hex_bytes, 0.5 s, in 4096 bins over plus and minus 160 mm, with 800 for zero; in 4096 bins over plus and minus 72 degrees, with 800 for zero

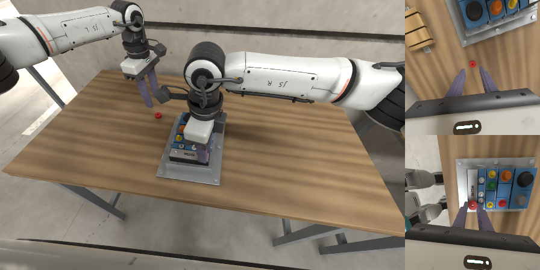R 5 398 250, 0 100 0, 31 0 95, 27. L -184 395 482, 1 100 0, -32 0 -95, 43. Base. Head 5 52. Camera 485, 0 78 62, 100 0 0

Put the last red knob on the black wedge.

7FB7EF8018057FD9DADC5800800800800800800A9E800800800800800
